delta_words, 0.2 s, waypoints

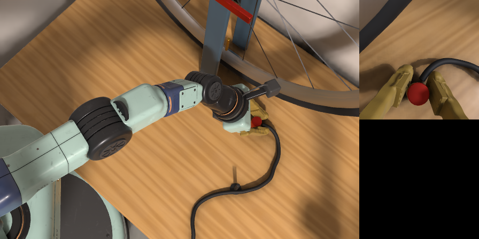R 171 846 286, 59 81 -1, -2 0 -100, 17. Camera 1320, 0 94 33, 100 0 0

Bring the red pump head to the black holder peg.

R up 15 near 1 tipaway 0 close 17
